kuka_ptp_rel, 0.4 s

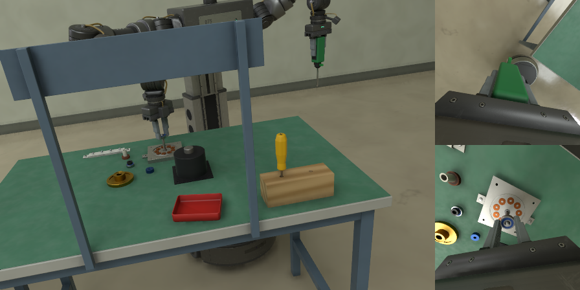R joints 107 69 -123 127 -73 -5 127, 371 -432 80, 0 0 -100, -31 95 0, 28. L joints 135 48 -122 133 -73 23 -9, 396 317 254, 0 0 -100, 0 -100 0, 42. Torso joints 769. Base. Camera 1594 -835 575, -81 42 -41, 49 86 -10

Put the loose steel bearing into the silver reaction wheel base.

R: PTP_REL {A1 0.98, A2 -0.62, A3 -2.59, A4 -0.37, A5 1.61, A6 -0.41, A7 -47.85}
R: GRIP(18.6)
L: PTP_REL {A1 -0.03, A2 -0.13, A3 0.03, A4 -0.05, A5 0.03, A6 0.03, A7 0.08}
L: GRIP(30.1)
